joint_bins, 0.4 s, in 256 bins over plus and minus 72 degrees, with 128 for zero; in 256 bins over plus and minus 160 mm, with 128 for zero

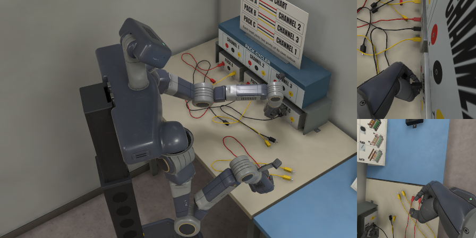R joints 63 13 -45 129 32 -105 107, 422 -211 1028, 52 73 -43, 18 -59 -78, 13, tips 16 27 124, 15 67 125, 7 43 74, -10 40 66, -22 39 59. L joints 2 56 -36 41 5 -86 162, 686 183 900, 65 -11 -75, 48 -71 52, 0, tips 12 -38 122, 16 -60 126, 7 -45 62, -10 -43 56, -22 -42 51. Torso joints 642. Base. Camera -100 -1095 2266, 16 71 -69, 96 -28 -6

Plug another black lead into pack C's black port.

128 128 128 128 128 128 128 35 128 128 128 128 128 128 128 128 128 128 128 128 128 128 128 129 126 127 131 128 129 125 0 125 127 128 128 128 127 128 128 128 128 128 128 128 128 128 128 128 128 128
